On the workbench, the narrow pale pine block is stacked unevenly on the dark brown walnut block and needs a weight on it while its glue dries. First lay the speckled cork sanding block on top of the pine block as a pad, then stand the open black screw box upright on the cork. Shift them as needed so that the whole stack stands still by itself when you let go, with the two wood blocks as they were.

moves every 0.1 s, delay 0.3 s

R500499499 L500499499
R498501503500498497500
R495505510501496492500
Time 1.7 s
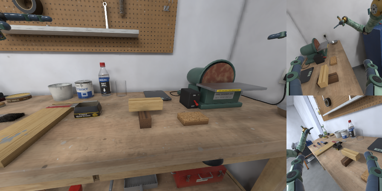C519 R570483303411507545545529585083t500451596i500549597e592522240 L448482304599507509506541409083t500550596i500451597e418520254

R492508518502493486500
R490511523502490481500
R489511524503489477500 L499500498
R489511523503488476500
R490510522503488476500
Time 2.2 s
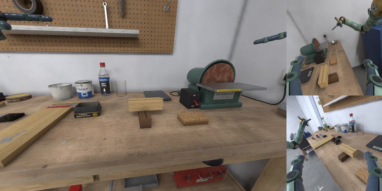C519 R568486309410520538541521589083t500450596i500549597e595518243 L448482304599507509506541409083t500550596i500451597e418520254

R491510521503488476500
R490511521503488475500
R490511521502488475500
R489510522502487476500
R488510522503487476500
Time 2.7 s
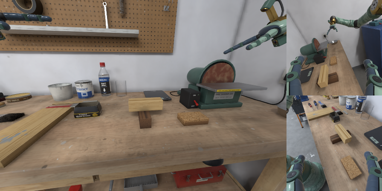C519 R563493322421558520525500597083t500450596i500549597e600500257 L448482304599507509506541409083t500550596i500451597e417520253

R487510523503488476500e479487532
R488511523503489477500e481483528
R490510520502491481500e483483523
R491508516501493486500e485486518
R494505510501496492500
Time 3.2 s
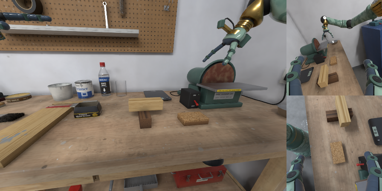C519 R558500335452587508499490600083t500450596i500549597e592493275 L448482303599507509506541409083t500550596i500451597e418520253

R498502503501498497500
R500500499
hold
hold
hold
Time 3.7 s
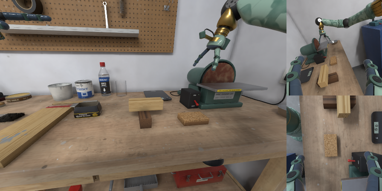C519 R555503341468595506487490599083t500450596i500549597e586487283 L448482303599507509506541409083t500550596i500451597e418520253

L500499499
R499499498
hold
R500499498
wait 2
R500500498
R500501498
R500503498e497506502 Le499502504
R500506499e496511503
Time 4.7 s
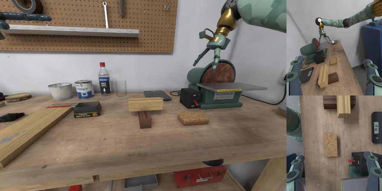C519 R555503341468594506488490599083t500450596i500549597e586487283 L448482303599507509506541409083t500550596i500451597e418520253

R500509499e496514503 L500498499e498504507
R499511499e497515503 Le498505508
R499514498e497518503 Le497507508
R500516498e497520503 L500498498e497507509
R500517499e497521503 Le496508510
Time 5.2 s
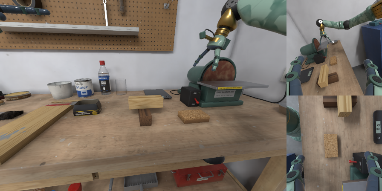C519 R555503341468594506488490599083t500450596i500549597e586489283 L448479303599507509506541409083t500550596i500451597e417519254

R500518499e497522504 Le496508511
R500519499e497523503 Le496508511
R500520498e498523503 Le497508511
R500520498e498524503 Le497507511
R500520499e498524503 Le497507511
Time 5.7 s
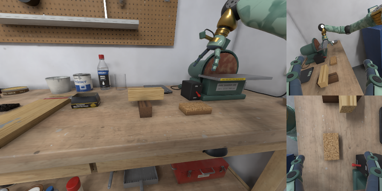C519 R555503341468594506488490599083t500450596i500549597e585489283 L448468303599507509506541409083t500550596i500451597e415513259

R500520499e498523503 Le497507511
R500519498e498523503 Le497507511
R500518498e498523504 Le498506511
R500517499e498521504 Le498506510
R500515499e498518503 Le499505508
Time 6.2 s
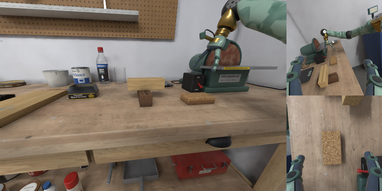C519 R555504340468594506488490599083t500450596i500549597e585491284 L448457303599507509506541409083t500550596i500451597e413506264

R500512498e498516503 L500500499e499504507
R500510498e498513503 Le500504505
R500508499e498511503 Le500503504
R500506499e497508502 L500500498
Re497505502
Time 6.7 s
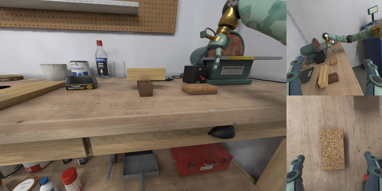C519 R555503340468594506488490599083t500450596i500549597e585493284 L448448303599507509506541409083t500550596i500451597e412499268

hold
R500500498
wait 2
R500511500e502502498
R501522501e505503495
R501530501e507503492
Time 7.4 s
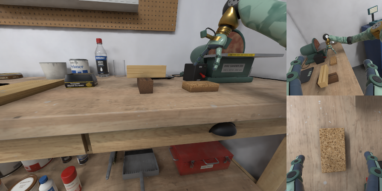C519 R555503340468594506488490599083t500450596i500549597e584494285 L448446302599507509506541409083t500550596i500451597e411498269

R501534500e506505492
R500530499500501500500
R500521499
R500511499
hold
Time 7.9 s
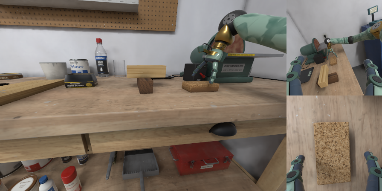C519 R555515340468594506488490599083t500450596i500549597e588496281 L448446302599507509506541409083t500550596i500451597e411498269

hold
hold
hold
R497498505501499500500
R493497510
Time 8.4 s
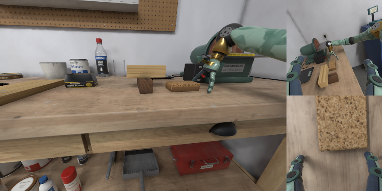C519 R555521341468594506488490599083t500450596i500549597e588498280 L448446302599507509506541409083t500550596i500451597e411498269

R484497506500499500500 L500500499
R476499499
R473499496
R473500495
R477500496
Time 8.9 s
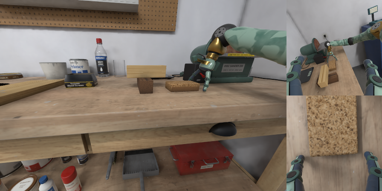C519 R552521343468594506487489599083t500450596i500549597e585498283 L448446302599507509506541409083t500550596i500451597e411498269

R483500496
R491499497
hold
hold
hold
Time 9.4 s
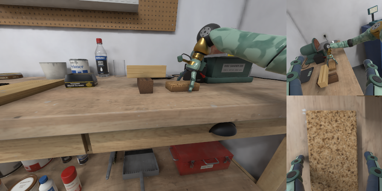C519 R539521342468594506487489599083t500450596i500549597e580500286 L448446302599507509506541409083t500550596i500451597e411498269

hold
hold
hold
R501499499
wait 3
Rt500505500i500495500
hold
Rt500505500
Rt500504500i500496500
Rt500504500i500496500
Ri500496500
Rt500503500i500496500
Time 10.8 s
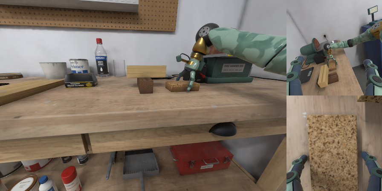C519 R539521342468594506487489599077t500455597i500544597e580500286 L448446302599507509506541409083t500550596i500451597e411498269

Ri500496500
Rt500502500i500496500
Rt500503500i500496500
Ri500496500
Rt500503500i500496500
Rt500497500i500496500
Rt500502500i500494500
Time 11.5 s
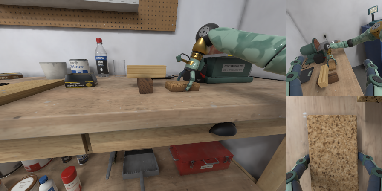C519 R539521342468594506487489599062t500463597i500536597e580500286 L448446302599507509506541409083t500550596i500451597e411498269

Rt500511500i500484499
Rt500519499i500475496
R502493499t500519499i500474495
R507482498t500521498i500471494
R510468497500502500500
R509456497500505500500e506474505
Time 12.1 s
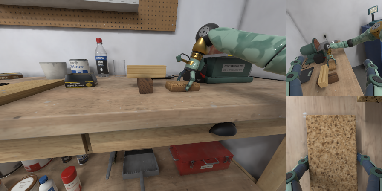C519 R539521342468594506487489599057t500464597i500532597e580500286 L448446302599507509506541409083t500550596i500451597e411498269

R503453498500511500500e507467505
R496457499500520500500e502471506
R489464500500527500500e497476507
R482470501500528501500e492480509
R478476502500528501500e485488512
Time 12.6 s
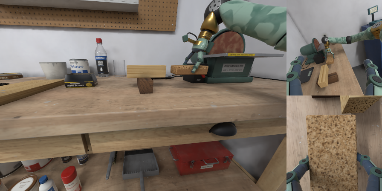C519 R542503341468594509496489599056t500464596i500532597e583490287 L448446302599507509506541409083t500550596i500451597e411498269

R475482503499529500500e482487513
R473486503500529500500e482485512
R472490503500528500500e479488512
R471493503500528501500e475491513
R470496503500528501500e473487513
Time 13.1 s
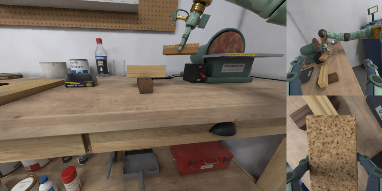C519 R534489343475594522541490591056t500464596i500532597e578480292 L448446302599507509506541409083t500550596i500451597e411498269

R469500504500528500500e472488511
R468503504500529500500e469491510
R468507504500528501500e466490510
R469512504500526501500e466494508
R475515504500521501500e470501506
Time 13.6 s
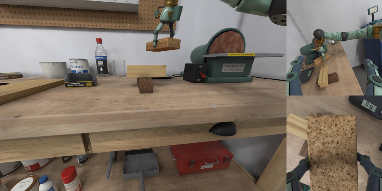C519 R516485346491594532584490553056t500464596i500532597e565473299 L448446302599507509506541409083t500550596i500451597e411498269

R483518502500514500500e478507504
R491515500500507500500e488507502
Re495502501
hold
hold
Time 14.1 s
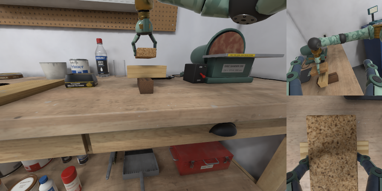C519 R502493349505595532599491513056t500464596i500532597e550472302 L448446302599507509506541409083t500550596i500451597e412498269

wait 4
R502499499
hold
hold
hold
R502504498
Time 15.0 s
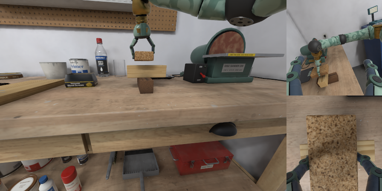C519 R501494349505595532599491512056t500464596i500532597e550472302 L448446302599507509506541409083t500550596i500451597e412498269

R503509498
R503508498
R502505498500501501500
R501502499
R501500499500500500500
